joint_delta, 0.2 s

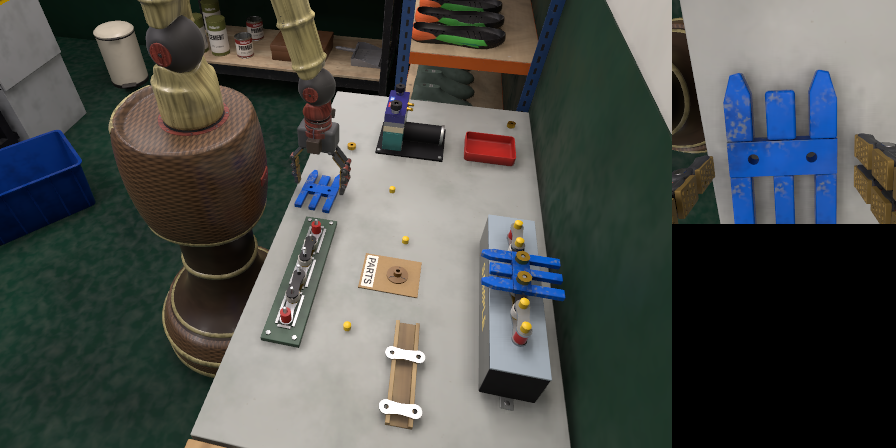R joints 11 -1 49 115 0 16 87, 376 -66 832, 0 0 -100, 99 -13 0, 112. Torso joints 222. Base. Camera 562 -970 1623, -11 69 -72, 99 16 0

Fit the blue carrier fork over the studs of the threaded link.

R500512510493500483500500 B500500500
